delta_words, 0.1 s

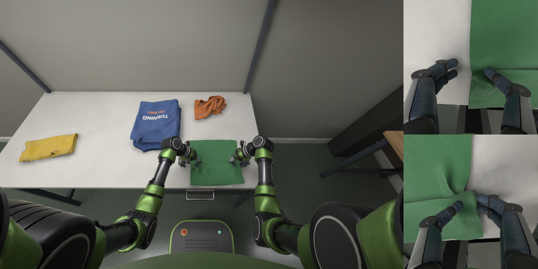R 208 881 366, 0 100 0, 100 0 0, 25, tips 0 -22 146, 12 19 146, -12 20 146. L -67 884 367, 0 100 0, 100 0 -1, 48, tips 0 34 145, 12 -31 147, -12 -32 146. Base. Head 0 57. Camera 1705, 0 84 54, 100 0 0

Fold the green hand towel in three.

R up 14 away 4 cw 3 tipright 1 open 9t500495499i500507500m500507500 L right 1 up 16 away 4 ccw 3 close 12t500494499i500504499m500504499 B500500500
